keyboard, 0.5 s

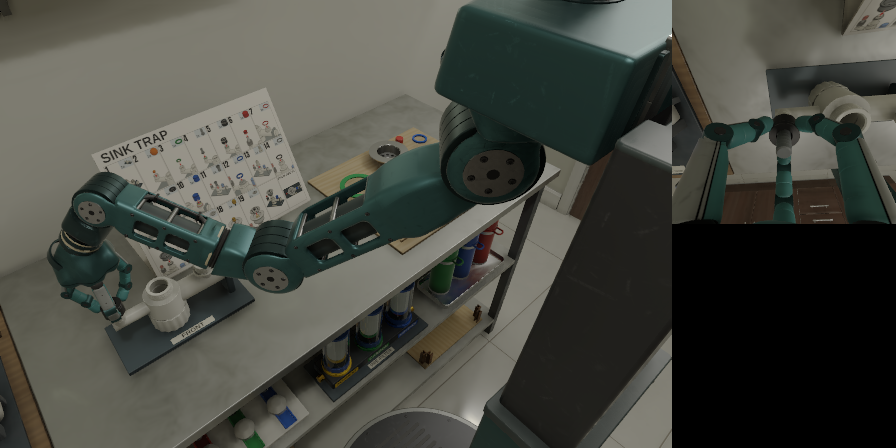R -412 658 510, 1 100 -2, 100 -1 8, 31, tips 0 -23 152, 21 12 152, -21 12 152. Base. Camera 783, -1 68 73, 100 2 0

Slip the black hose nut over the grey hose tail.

> d1 r14 s1 z6 thumb 0 -9 2 index 12 8 4 middle -13 10 5
